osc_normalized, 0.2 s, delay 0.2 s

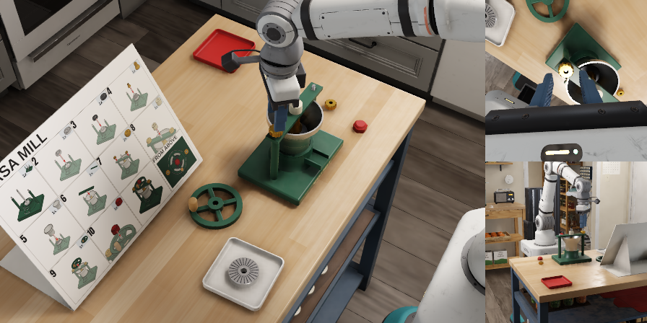R 538 60 208, 1 0 -100, 68 -73 0, 39. Base. Camera 142 834 1116, 33 -55 -77, -86 -52 0

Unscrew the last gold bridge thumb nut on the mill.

[-0.005, -0.002, -0.094, 0.000, 0.000, 0.000, 0.29, 0.000, 0.000, 0.000]
